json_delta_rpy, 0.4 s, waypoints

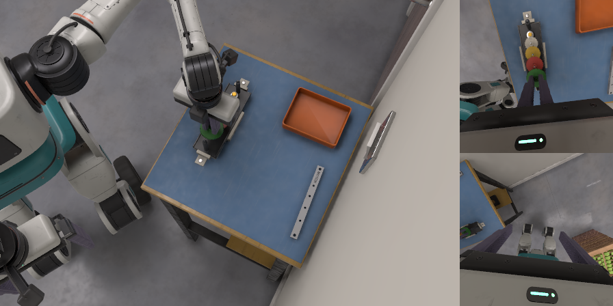R 367 62 1100, 0 0 -100, 0 -100 0, 128. L 222 453 885, 0 0 -100, 86 51 0, 13. Base. Camera 616 292 1950, -28 14 -95, 53 85 -3

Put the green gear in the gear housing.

{"left": {"position": {"x": -0.2, "y": 0.1, "z": -15.1}, "rotation": {"roll": 0.0, "pitch": 0.1, "yaw": 0.0}, "grip": 0.21}}
